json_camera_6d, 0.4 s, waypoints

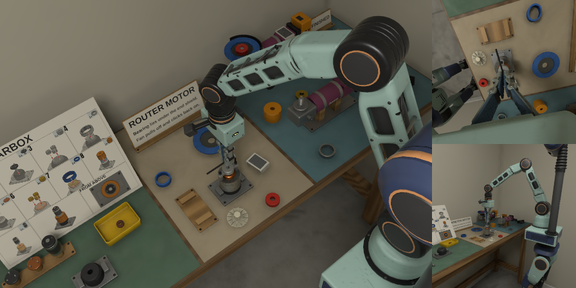R 29 36 1188, 9 58 81, -59 -62 51, 2. Base. Camera 1118, -10 -60 -80
{"arm": {"position": [0.029, 0.036, 1.188], "rotation": [-0.800, 0.525, -0.292, -0.594, -0.623, 0.509], "gripper": 0.002}, "base": [0.000, 0.000, 0.000]}

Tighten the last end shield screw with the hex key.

{"arm": {"position": [0.025, 0.021, 1.203], "rotation": [-0.968, -0.129, 0.213, 0.227, -0.808, 0.544], "gripper": 0.000}, "base": [0.000, 0.000, 0.000]}
